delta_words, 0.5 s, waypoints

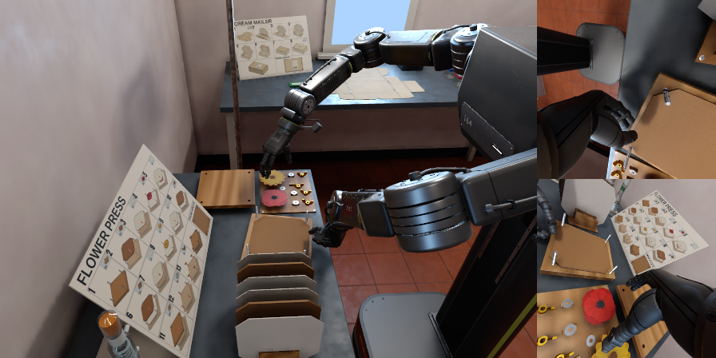R 25 621 858, 0 100 0, -74 0 -67, 81, tips 13 -11 103, 20 89 104, 5 90 105, -9 33 56, -18 32 51. L 120 691 650, -59 55 58, -63 -77 9, 11, tips 12 -28 104, 19 -51 106, 6 -51 105, -9 -35 48, -19 -35 43. Base. Camera 736, 0 61 79, 100 0 0

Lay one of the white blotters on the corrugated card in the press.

R right 0 tipaway 0t500500500m500500500r500500500l500500500 L left 10 down 3 away 3 tipright 2 open 1t500501500i501500500m499500500r500500505l501502506
